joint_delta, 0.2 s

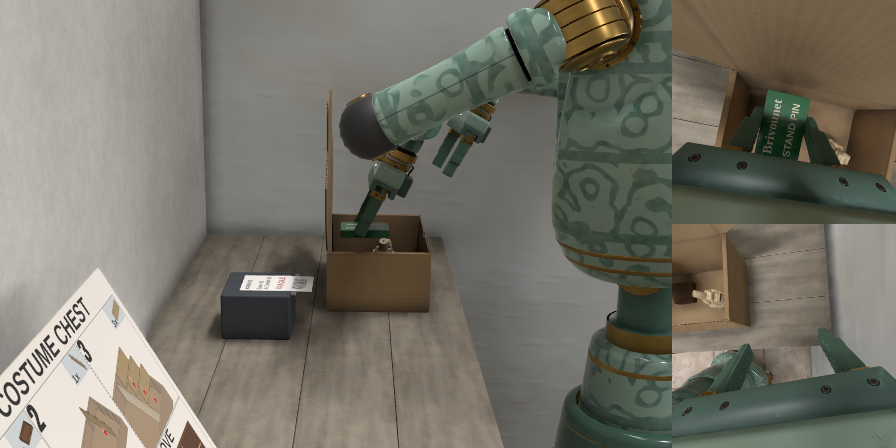R joints 45 49 -49 104 85 -81 22, 511 -219 961, 35 33 -88, 69 -72 0, 85. L joints 64 24 -85 100 78 -119 -29, 476 122 914, 35 25 -90, 58 -81 0, 53. Torso joints 397. Base. Camera -455 1445 1345, 58 -77 -26, -80 -60 0

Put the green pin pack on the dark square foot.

L483497495476463535476490
